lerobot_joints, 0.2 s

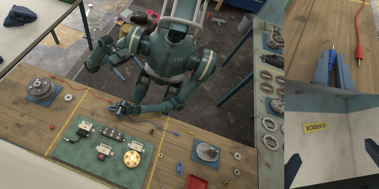R joints 41 43 9 144 -83 76 9, 325 -125 427, 44 87 -20, -90 44 -6, 110. L joints 27 -8 -53 81 -130 59 -42, 371 -242 24, 0 -82 -58, -100 2 -3, 11. Torso joints 384. Base. Camera 777 25 1039, -50 -9 -86, -34 93 10
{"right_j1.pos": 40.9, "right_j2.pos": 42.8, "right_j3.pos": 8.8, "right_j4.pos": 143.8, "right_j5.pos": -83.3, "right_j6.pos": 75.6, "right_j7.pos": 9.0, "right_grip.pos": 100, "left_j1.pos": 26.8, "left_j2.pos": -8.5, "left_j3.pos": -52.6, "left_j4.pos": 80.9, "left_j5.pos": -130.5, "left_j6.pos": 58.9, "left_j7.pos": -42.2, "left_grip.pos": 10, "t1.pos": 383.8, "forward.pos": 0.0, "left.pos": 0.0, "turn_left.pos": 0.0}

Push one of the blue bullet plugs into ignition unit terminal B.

{"right_j1.pos": 40.9, "right_j2.pos": 42.8, "right_j3.pos": 8.8, "right_j4.pos": 143.8, "right_j5.pos": -83.3, "right_j6.pos": 75.6, "right_j7.pos": 9.0, "right_grip.pos": 100, "left_j1.pos": 31.3, "left_j2.pos": -8.4, "left_j3.pos": -53.9, "left_j4.pos": 82.9, "left_j5.pos": -130.7, "left_j6.pos": 63.8, "left_j7.pos": -42.1, "left_grip.pos": 0, "t1.pos": 383.8, "forward.pos": -0.1, "left.pos": 0.0, "turn_left.pos": 0.0}
